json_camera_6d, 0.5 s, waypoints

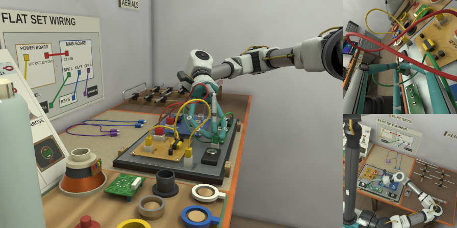R 101 48 663, 5 71 -70, -12 70 70, 11, tips 0 -12 198, 5 4 199, -17 -2 206. Base. Camera 1042, 1 -96 -29
{"arm": {"position": [0.101, 0.048, 0.663], "rotation": [-0.992, -0.047, -0.118, -0.117, 0.703, 0.701], "gripper": 0.011, "thumb": [0.000, -0.012, 0.198], "index": [0.005, 0.004, 0.199], "middle": [-0.017, -0.002, 0.206]}, "base": [0.000, 0.000, 0.000]}

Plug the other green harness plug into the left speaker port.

{"arm": {"position": [0.101, 0.046, 0.663], "rotation": [-0.992, -0.047, -0.119, -0.117, 0.704, 0.700], "gripper": 0.027, "thumb": [0.000, -0.018, 0.199], "index": [0.011, 0.006, 0.199], "middle": [-0.029, 0.007, 0.204]}, "base": [0.000, 0.000, 0.000]}
